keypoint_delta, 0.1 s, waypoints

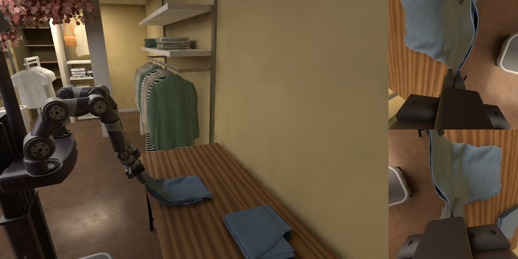R -291 725 1091, 35 90 24, 87 -41 28, 8. L -342 726 1233, 42 91 3, -87 41 -29, 7. Base. Camera 877, 0 36 93, 100 1 0

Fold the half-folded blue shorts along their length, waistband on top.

R510466507483505487477514486 L511467501480505499474513497 B500501499
